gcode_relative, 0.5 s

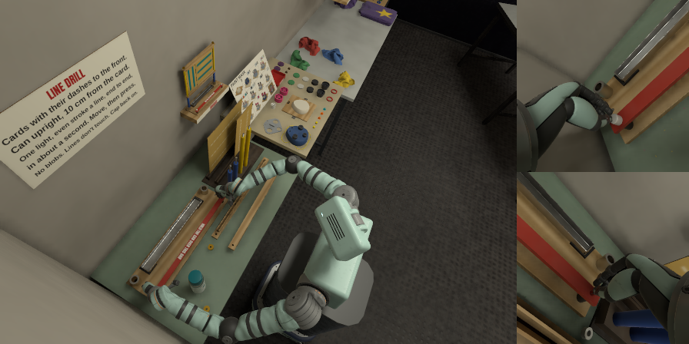R 623 -129 84, 0 0 -100, 100 0 0, 0, tips 12 34 104, 18 44 105, 3 44 105. L 625 424 91, 0 1 -100, -100 0 0, 0, tips 11 -34 103, 18 -43 104, 4 -48 104. Base. Camera 220 486 1481, 18 -52 -84, -88 -47 10

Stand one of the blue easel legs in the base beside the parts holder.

T1 G91 G1 X-14.0 Y-12.7 Z38.3 A9.0 B-2.4 C0.3 S27.9
T1 M100 (thumb) 0.7 -14.9 0.9
T1 M100 (index) -1.0 14.6 -0.2
T1 M100 (middle) 0.0 14.4 0.4
T2 G91 G1 X-2.2 Y-0.5 Z57.6 A0.0 B-0.1 C0.0 S20.0
T2 M100 (thumb) 0.0 2.5 0.4
T2 M100 (index) -0.8 -2.8 -0.7
T2 M100 (middle) 0.0 -3.3 0.2
